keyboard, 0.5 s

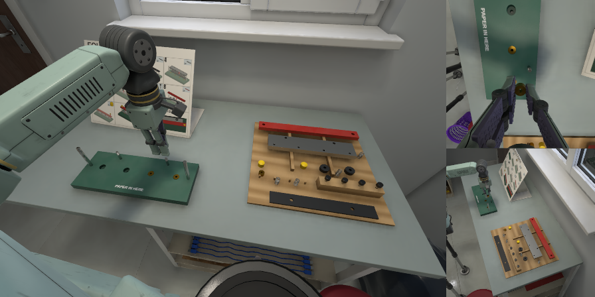R -164 374 361, 1 100 0, 16 0 99, 15. Base. Camera 505, 0 73 69, 100 0 0

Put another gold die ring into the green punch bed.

> a105 f38 w1 x6
